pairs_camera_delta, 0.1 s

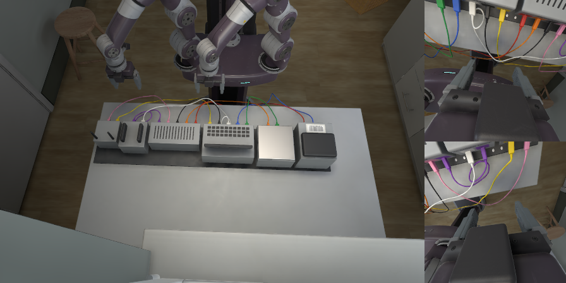R -347 -232 1182, 2 41 91, -100 -4 4, 85. L -9 -212 1164, 2 40 92, -100 -3 3, 85. Base. Camera 1139, -2 -41 -91

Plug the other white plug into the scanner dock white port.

done
